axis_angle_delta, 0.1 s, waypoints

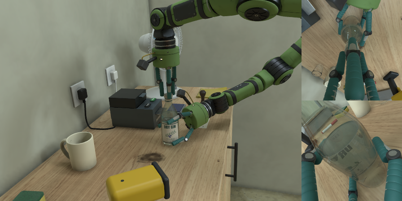R 625 152 56, 64 75 -17, 76 -65 0, 81. L 622 131 182, 0 0 -100, -100 5 0, 27. Camera 386 906 454, 34 -88 -34, -94 -33 -8

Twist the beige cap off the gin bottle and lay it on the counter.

right position: -0.1 0.1 0.0; rotation: -0.01 -0.19 0.98 0.1; gripper: 6.2
left position: -0.1 0.0 0.4; rotation: -0.01 0.00 1.00 29.9; gripper: 1.4
